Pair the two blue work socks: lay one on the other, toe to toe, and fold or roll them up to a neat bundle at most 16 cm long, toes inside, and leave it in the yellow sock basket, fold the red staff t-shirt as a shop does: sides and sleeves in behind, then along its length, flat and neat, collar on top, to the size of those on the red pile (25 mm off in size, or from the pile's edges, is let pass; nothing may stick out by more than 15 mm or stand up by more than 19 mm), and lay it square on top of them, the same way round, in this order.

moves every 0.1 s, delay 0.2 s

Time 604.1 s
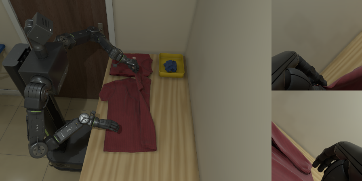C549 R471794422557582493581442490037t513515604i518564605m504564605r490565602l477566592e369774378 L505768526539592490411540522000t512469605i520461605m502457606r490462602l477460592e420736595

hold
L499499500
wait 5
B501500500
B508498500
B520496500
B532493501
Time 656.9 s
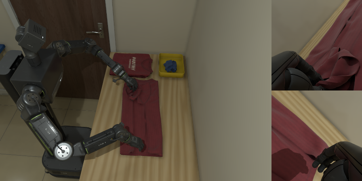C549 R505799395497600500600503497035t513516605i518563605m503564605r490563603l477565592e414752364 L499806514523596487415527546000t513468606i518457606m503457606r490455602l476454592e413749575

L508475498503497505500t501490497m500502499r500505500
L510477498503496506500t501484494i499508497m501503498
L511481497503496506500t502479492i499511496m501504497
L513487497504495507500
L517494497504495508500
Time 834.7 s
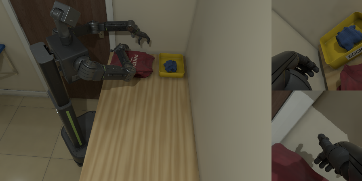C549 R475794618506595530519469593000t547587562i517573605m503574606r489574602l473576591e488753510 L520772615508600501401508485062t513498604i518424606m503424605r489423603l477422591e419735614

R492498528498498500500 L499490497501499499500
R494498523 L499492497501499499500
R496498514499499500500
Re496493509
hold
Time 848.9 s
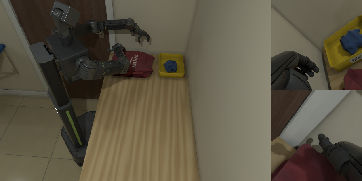C549 R467807621503599516514484598000t547587562i517573605m503574606r489574602l473578591e481751519 L520768615510599502402510483062t513498604i518424606m503424605r489423603l477422591e418734615

R499497490
R500498497
R500499505
R500499512
R501499518
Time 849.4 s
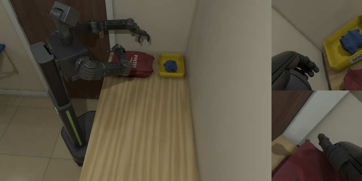C549 R467806618502599516514484598000t547587562i517573605m503575606r489575602l473578591e483752517 L520768615510599502402510483062t513498604i518424606m503424605r489423603l477422591e418734615

R501499518
R501498516501500500500
R500494510502500500500
R500488505504500499500
R500480501506500499500
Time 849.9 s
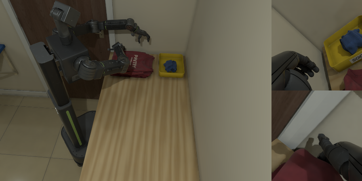C549 R467806625502599515514484598000t547587562i517573605m503574606r489574602l473578591e478750523 L520768615510599502402510483062t513498604i518424606m503424605r489423603l477422591e418734615

R500474499508500499500e511495493
R500473499508500499500
R500475499507500499500
R499483499505500499500
hold
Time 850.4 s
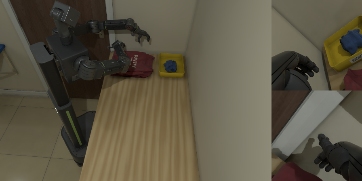C549 R468798626503597524514475596000t547587562i517573605m503574606r489574602l473578591e482748521 L520768615510599502402510483062t513498604i518424606m503424605r489423603l477422591e418734615

hold
hold
hold
R500495488
R501492476
R502488464
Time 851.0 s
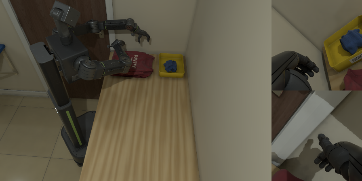C549 R467794626504596527514472595000t547587562i517573605m503574606r489574602l473578591e483748519 L520768615510599502402510483062t513498604i518424606m503424605r489423603l477422591e418734615

R502487457
R503486451e527498461
R503487448
R503489446
R503492445
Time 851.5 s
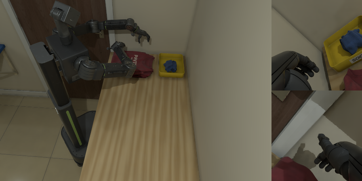C549 R469789611504596528514471595000t547587562i517573605m503574606r489574602l473578591e494749504 L520768615510599502402510483062t513498604i518424606m503424605r489423603l477422591e418734615

R503496445
R503499444
R504501442e513496448
R505502439
R505502437
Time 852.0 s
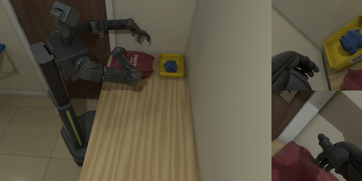C549 R471787588504596528514471595000t547587562i517573605m503574606r489574602l473578591e501750484 L520768615510599502402510483062t513498604i518424606m503424605r489423603l477422591e418734615

R505503436
R505504437
R505504438
R505504442
R505503446
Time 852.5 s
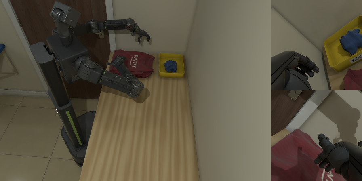C549 R473788562504596528514471595000t547587562i517573605m503574606r489574602l473578591e502747457 L520768615510599502402510483062t513498604i518424606m503424605r489423603l477422591e418734615

R504503452
R503502459
R502502473
R500501487
hold
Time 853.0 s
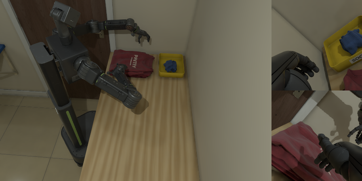C549 R476789541504596528514472595000t547587562i517573605m503574606r489574602l473578591e497740436 L520768615510599502402510483062t513498604i518424606m503424605r489423603l477422591e418734615

hold
hold
hold
hold
hold
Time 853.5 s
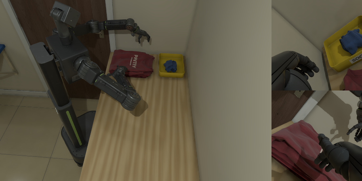C549 R476789539504596528514472595000t547587562i517573605m503574606r489574602l473578591e496740435 L520768615510599502402510483062t513498604i518424606m503424605r489423603l477422591e418734615

R499500501
hold
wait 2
Rt500501500i502519496m500523499r498524496l498510495
Rt500500501i505544480m500550485r496543485l494524482
Rt500501500i505543477m501546484r497538484
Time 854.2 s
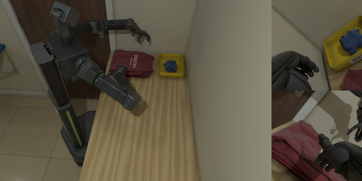C549 R476789539504596528514472595000t547587562i517573605m503574606r489575602l473578591e496740436 L520768615510599502402510483062t513498604i518424606m503424605r489423603l477422591e418734615

Ri503525483
Ri501509492m500509492r499508493
Ri500503496m500506494r499506494
Rt500500501i500502498
Rl500500499
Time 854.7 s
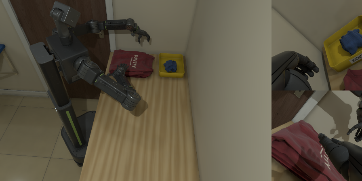C549 R476789539504596528514472595023t546588562i522620583m504626589r485619584l467601575e496740436 L520768615510599502402510483062t513498604i518424606m503424605r489423603l477422591e418734615

hold
R498500500
R491503503501500500500e502504507
R483507507502500500500l499504495
R475511512503500499500
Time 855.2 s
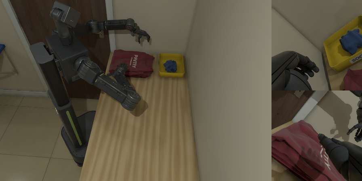C549 R476790540504596528514472595025t546587563i522621581m504629586r485622582l468599577e497740436 L520768615510599502402510483062t513498604i518424606m503424605r489423603l477422591e418734615

R470513514503500499500
R467515515504500499500
R467516516
R469518515503500500500
R473518514
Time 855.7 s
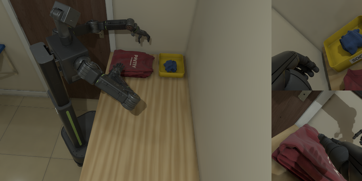C549 R464796545505595532513468594025t546587563i522621582m504629586r485622582l467601574e495752444 L520768615510599502402510483062t513498604i518424606m503424605r489423603l477422591e418734615

R478519512
R483519511501500500500
R488519509
R492519506
R494518503e495508505
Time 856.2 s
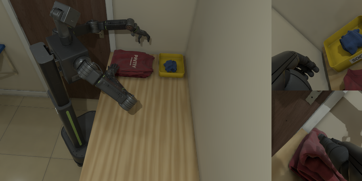C549 R455803551505594534514466593025t546587563i522621582m504629586r485622582l467601574e490763450 L520768615510599502402510483062t513498604i518424606m503424605r489423603l477422591e418734615

R497518501e496505503
R498517500
R499516500
R499512500
R500509500
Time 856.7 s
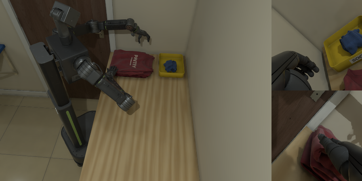C549 R454811552504594534514466593025t546587563i522621582m504629586r485622582l467601574e488766451 L520768615510599502402510483062t513498604i518424606m503424605r489423603l477422591e418734615

R499505500
hold
hold
hold
hold
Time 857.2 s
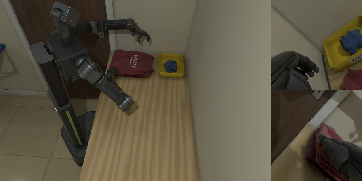C549 R454814552505594534514465593025t546587563i522621581m504629586r485622582l467601574e487767451 L520768615510599502402510483062t513498604i518424606m503424605r489423603l477422591e418734615

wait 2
R500495499
R500489499
R500483499
R500479499
R500479498
R501479498
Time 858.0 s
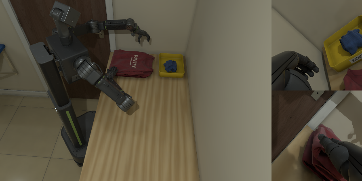C549 R454809552505594534514466593025t546587563i522621581m504629586r485622582l467601574e488765451 L520768615510599502402510483062t513498604i518424606m503424605r489423603l477422591e418734615

R507482497
R515484496
R525486494
R533488493e515472486
R535489493
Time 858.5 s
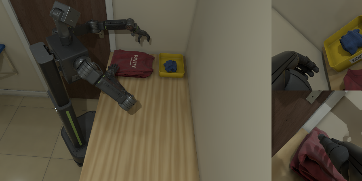C549 R460801550505594534513466593025t546587563i522621581m504629586r485622582l467601574e492760449 L520768615510599502402510483062t513498604i518424606m503424605r489423603l477422591e418734615

R532491493
R522493495
hold
hold
hold
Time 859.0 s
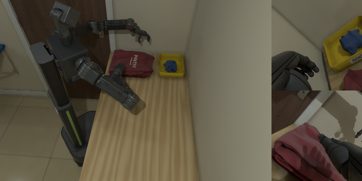C549 R471798548504594534514466593025t546587563i522621581m504629586r485622582l467601574e496751444 L520768615510599502402510483062t513498604i518424606m503424605r489423603l477422591e418734615

hold
R494502491499499499500
R489505482
R485507473498498500500
R483509468498498501500
R482510470498498501500
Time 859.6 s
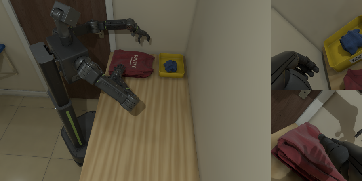C549 R468800543505594533512467593025t546587563i522621581m504629586r485622582l467601574e494750440 L520768615510599502402510483062t513498604i518424606m503424605r489423603l477422591e418734615

R482513475498498500500
R483519483
R484525489499499500500
R486527494
R489526498e494513504
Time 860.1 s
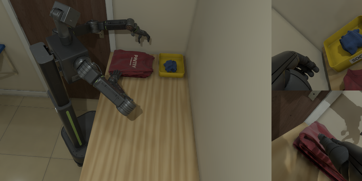C549 R461808533503595531510469594025t546587563i522621581m504629586r485622582l467601574e489751433 L520768615510599502402510483062t513498604i518424606m503424605r489423603l477422591e418734615

R493518503
R497511509
R499505514
R500503517
R500502517
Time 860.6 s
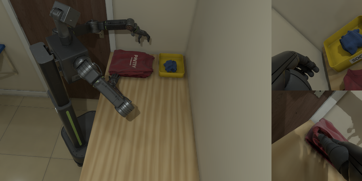C549 R459814535503595531510469595025t546587563i522621581m504629586r485622582l467601574e488756436 L520768615510599502402510483062t513498604i518424606m503424605r489423603l477422591e418734615

R500502515
R500502513
R501501512
R500501510
R500502509
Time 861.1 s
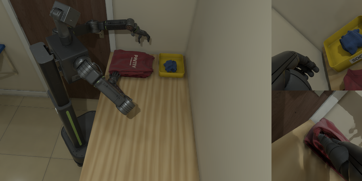C549 R459815542503595531510469595025t546587563i522621581m504629586r485622582l467601574e488759442 L520768615510599502402510483062t513498604i518424606m503424605r489423603l477422591e418734615

hold
hold
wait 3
R500500503m500499501r500500501
R500501506
R500501510
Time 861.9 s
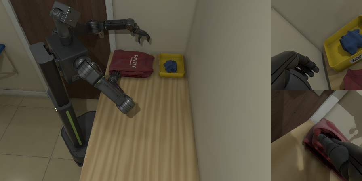C549 R460816544503595531510469594025t546587563i522621581m504629585r485622581l467601574e489761444 L520768615510599502402510483062t513498604i518424606m503424605r489423603l477422591e418734615

R500501512
R500501513m500498501
R500501513
R500501511m500498502r500499500
R499501508
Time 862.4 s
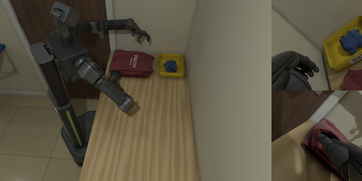C549 R460816549503595532510468594025t546587563i522621581m503629585r485622582l467601574e489762448 L520768615510599502402510483062t513498604i518424606m503424605r489423603l477422591e418734615

R499499504m501498503r500500499
R499497502r500499499
R499494500r501499499
R499493499r501499499
R498494496r500500498
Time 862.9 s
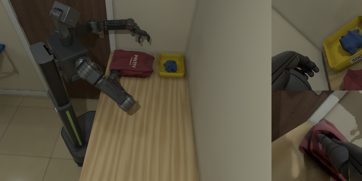C549 R460815551503595532510468594025t546587563i522621581m504628586r485620584l467601574e490763450 L520768615510599502402510483062t513498604i518424606m503424605r489423603l477422591e418734615

R498495492r499503494
R498497487m500501499r499503495
R498497483m500502498r500501498
R498498480r500501499
R497498478r500500501e499490482
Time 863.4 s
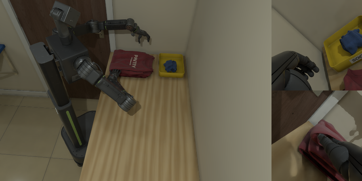C549 R460813548503595531510469595024t546587563i522621581m504628587r485621582l467602574e490761446 L520768615510599502402510483062t513498604i518424606m503424605r489423603l477422591e418734615

R497498475e499488479
R498497473
R500497473l500499500
R503498476r500500499
R511499482
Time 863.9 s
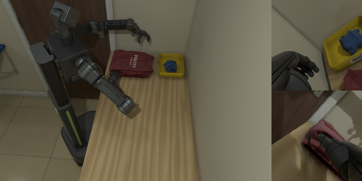C549 R459812538503595531510469594025t546587563i522621581m504629585r485621582l467602574e489756437 L520768615510599502402510483062t513498604i518424606m503424605r489423603l477422591e418734615

R520499488l499503496
R532500492r500501500
R540500494
R543500494
R539499495r500499500
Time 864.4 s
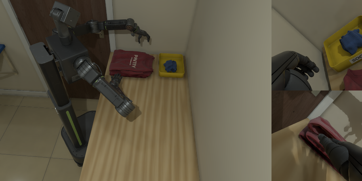C549 R467812531503595531510469595025t546587563i522621581m504629585r485622581l467601575e489748431 L520768615510599502402510483062t513498604i518424606m503424605r489423603l477422591e418734615

R526499497r500499500
R513499498r500500499
R504499499r500501500
hold
hold
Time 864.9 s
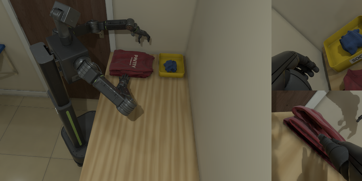C549 R480812530503595531510469595025t546587563i522621581m504629585r485622582l467601574e491744429 L520768615510599502402510483062t513498604i518424606m503424605r489423603l477422591e418734615

R515501500
R530502500r500501499
R540503500r500501498
R539503501
R527503507
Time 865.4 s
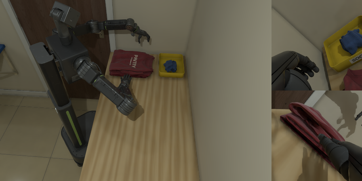C549 R486813530503595531510469595025t546587563i522621581m504629585r485623581l467601574e492742430 L520768615510599502402510483062t513498604i518424606m503424605r489423603l477422591e418734615

R514502513r500501499
R505502518r500501499
R501503521
R500503520r500502498
R500502517
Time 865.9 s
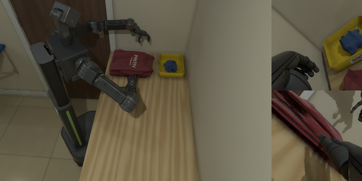C549 R495814534503595531510469595025t546587563i522621581m504629585r485622582l467602574e495742435 L520768615510599502402510483062t513498604i518424606m503424605r489423603l477422591e418734615

R500502515
R500502513m499500500
R500502512
R500501510e505501512
R499501508
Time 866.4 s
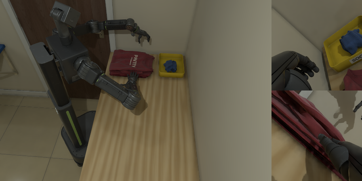C549 R496815541503595531510469595025t546587563i522621581m504629585r485622581l467602574e497745441 L520768615510599502402510483062t513498604i518424606m503424605r489423603l477422591e418734615

R499500505
R499499502m500499501
R499496500
R499495499
R499493497
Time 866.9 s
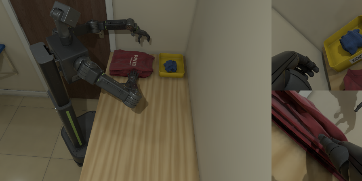C549 R496815544503595531510469594025t546587563i522621581m504629586r485622581l467602574e498745443 L520768615510599502402510483062t513498604i518424606m503424605r489423603l477422591e418734615

R498493492
R498494487
R497495480
R497496475
R497495476
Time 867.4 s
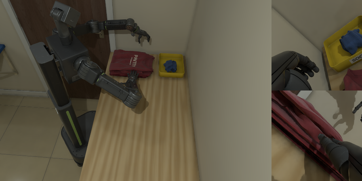C549 R496813541503595531510469595025t546587563i522621581m504628586r485622581l467602574e498742439 L520768615510599502402510483062t513498604i518424606m503424605r489423603l477422591e418734615

R496494481
R494491489
R489487495
R482481500
R476477501
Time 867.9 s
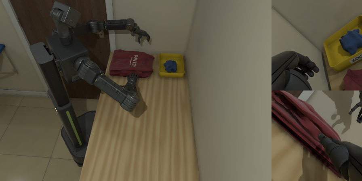C549 R494810533503595531510469594025t546587563i522621581m504628586r485622581l467602574e495739433 L520768615510599502402510483062t513498604i518424606m503424605r489423603l477422591e418734615

R471477502
R468481504
R467486512
R465490522501501500500e507516521
R464494535502502500500
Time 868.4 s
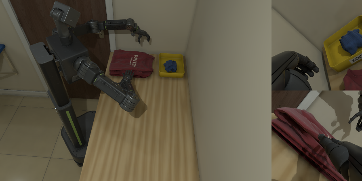C549 R484802534504595531510469595025t546587563i522621581m504628586r485622581l467602574e495738432 L520768615510599502402510483062t513498604i518424606m503424605r489423603l477422591e418734615

R463495545503502500500
R466496548503502500500
R470496544
R480497530
R489498515501501499500
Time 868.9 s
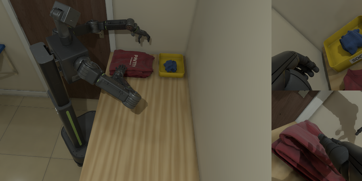C549 R469800551504594533513466593025t546587563i522621581m504628586r485622581l467602574e498751449 L520768615510599502402510483062t513498604i518424606m503424605r489423603l477422591e418734615

hold
hold
hold
hold
R491502514e501506518
